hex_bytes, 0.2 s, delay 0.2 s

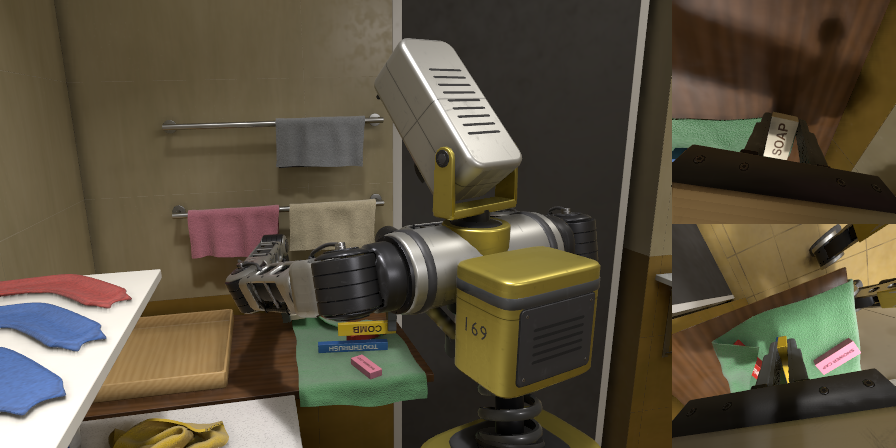R 118 499 1068, 0 100 0, 5 0 -100, 11. L -149 522 1206, 8 97 24, -3 -24 97, 35. Base. Camera 571, -1 23 97, 100 3 0

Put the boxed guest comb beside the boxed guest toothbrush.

7907B7838800800800F017FD7CB84689786C7F2BC0800800800
